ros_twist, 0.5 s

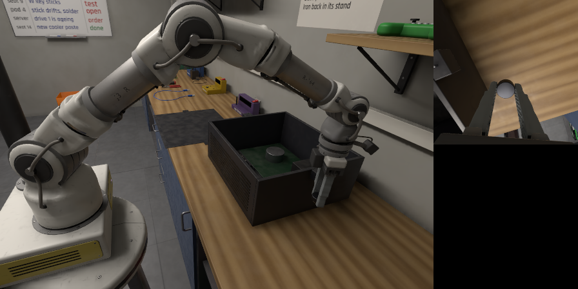R 599 -147 160, 0 0 -100, -46 -89 0, 31. Camera 184 -477 562, 32 81 -49, 94 -35 3

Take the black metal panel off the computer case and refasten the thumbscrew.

twist: {linear: {x: 0.111, y: 0.099, z: 0.109}, angular: {x: 0.00, y: 0.00, z: 0.41}}
gripper: {position: 0.026}
